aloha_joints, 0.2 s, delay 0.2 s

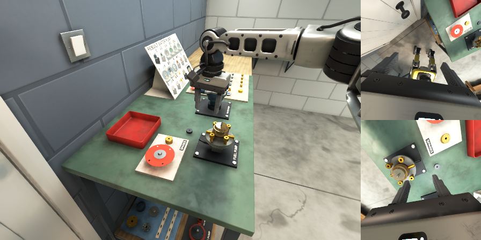R joints 109 48 -112 76 -76 85 -100, 524 -326 157, 1 0 -100, 82 58 0, 58. L joints 156 22 -124 77 -32 104 -137, 380 135 457, 0 0 -100, 0 -100 0, 110. Torso joints 430. Base. Head -25 36. Camera 119 -37 459, 73 -34 -59, -42 -91 0
[2.731, 0.379, -2.166, 1.343, -0.567, 1.820, -2.383, 1.00, 1.899, 0.834, -1.961, 1.330, -1.329, 1.482, -1.743, 0.53, 0.430, 0.000, 0.000, 0.000, -0.437, 0.628]

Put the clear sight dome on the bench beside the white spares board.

[2.730, 0.381, -2.168, 1.347, -0.569, 1.816, -2.384, 1.00, 1.955, 1.057, -2.015, 1.629, -1.392, 1.453, -1.850, 0.58, 0.431, 0.000, 0.000, 0.000, -0.436, 0.628]
